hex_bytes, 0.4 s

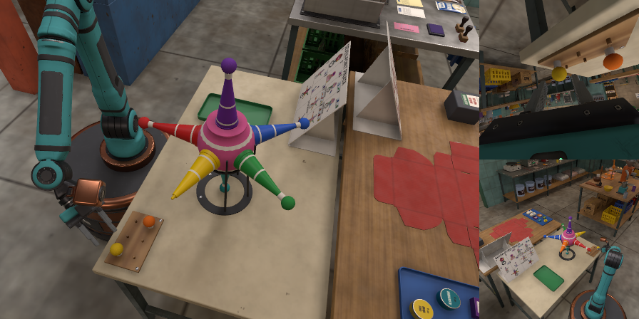R -345 859 406, 62 58 -53, 65 -1 76, 48. Base. Camera 928, 4 77 64, 100 -6 0

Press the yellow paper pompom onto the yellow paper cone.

7FA8038E880F7F57EB901800800800
